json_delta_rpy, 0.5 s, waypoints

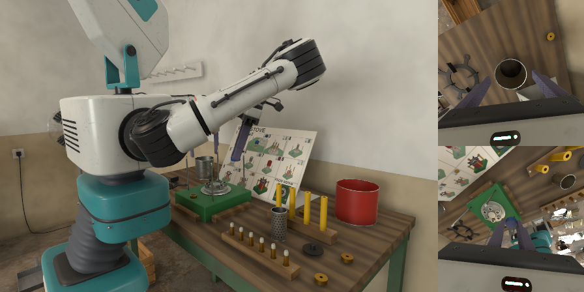R 396 -82 208, -26 21 -94, -63 -78 0, 31. L 568 335 126, 0 0 -100, 97 -26 0, 118. Base. Camera -178 -694 398, 62 76 -18, 77 -64 -3

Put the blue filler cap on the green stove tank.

{"right": {"position": {"x": -55.7, "y": 59.5, "z": 24.2}, "rotation": {"roll": 0.1, "pitch": 0.2, "yaw": 21.1}, "grip": 0.00}, "left": {"position": {"x": 0.1, "y": 0.1, "z": 0.0}}, "base": {"forward": -0.1, "left": 0.0, "turn_left": 0.0}}
